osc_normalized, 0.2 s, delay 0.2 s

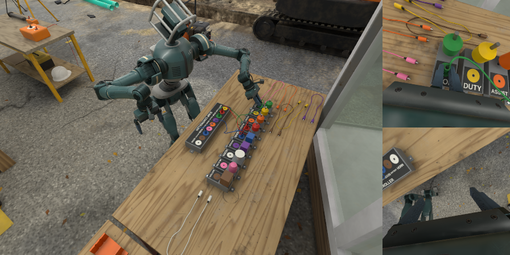R 398 -442 235, 0 0 -100, 0 -100 0, 110. L 576 260 72, 62 20 -76, 29 -96 -1, 13. Base. Camera 1086 -725 988, -53 42 -74, 65 75 -4

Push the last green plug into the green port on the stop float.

[0.000, 0.000, 0.000, 0.000, 0.000, 0.000, -1.00, 0.001, 0.000, 0.010, 0.000, 0.000, 0.000, 1.00, 0.000, 0.000, 0.000]
